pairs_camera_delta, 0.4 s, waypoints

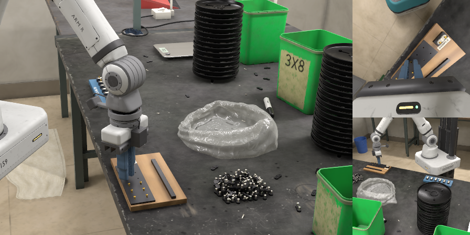R -109 120 1142, -1 91 41, 49 -35 80, 12. Camera 1385, 3 -91 -42

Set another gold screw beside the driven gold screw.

position x=+0 y=+3 z=+2 grip=-3
